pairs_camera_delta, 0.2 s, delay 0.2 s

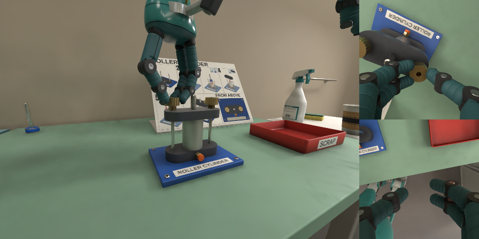R 246 -139 175, -1 97 23, 97 -5 24, 29, tips 0 -24 146, 12 22 146, -12 22 146. L -13 -43 229, -1 98 22, -72 14 -68, 15, tips 0 18 145, 12 -15 145, -12 -14 145. Base. Head 1 13. Camera 141, 0 -98 -22

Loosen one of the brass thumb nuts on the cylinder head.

R: position x=+0 y=+0 z=+0 grip=+1 thumb thumb_x=+0 thumb_y=+0 thumb_z=+0 index index_x=+0 index_y=+0 index_z=+0 middle middle_x=+0 middle_y=+0 middle_z=+0 | L: position x=+1 y=-1 z=+1 rotation rx=+0.8 ry=-53.1 rz=-12.0 grip=-15 thumb thumb_x=+0 thumb_y=-19 thumb_z=-9 index index_x=+0 index_y=+12 index_z=-5 middle middle_x=+0 middle_y=+13 middle_z=-5 | base forward=+0 left=+0 turn_left=+0.0
